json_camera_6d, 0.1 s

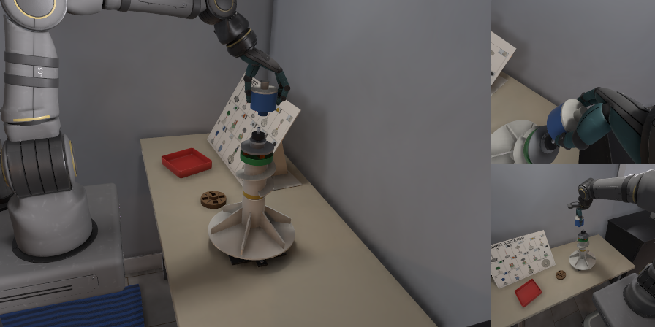R 40 -143 864, -4 88 47, 100 1 7, 49, tips 12 8 105, 17 71 105, 3 70 105. Base. Camera 657, 5 -88 -47
{"arm": {"position": [0.040, -0.143, 0.864], "rotation": [-0.053, -0.472, 0.880, 0.998, 0.014, 0.068], "gripper": 0.049, "thumb": [0.012, 0.008, 0.105], "index": [0.017, 0.071, 0.105], "middle": [0.003, 0.070, 0.105]}, "base": [0.000, 0.000, 0.000]}

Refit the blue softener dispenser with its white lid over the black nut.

{"arm": {"position": [0.033, -0.130, 0.848], "rotation": [-0.053, -0.468, 0.882, 0.997, 0.017, 0.069], "gripper": 0.034, "thumb": [0.017, 0.056, 0.087], "index": [0.017, 0.037, 0.096], "middle": [0.004, 0.052, 0.101]}, "base": [0.000, 0.000, 0.000]}
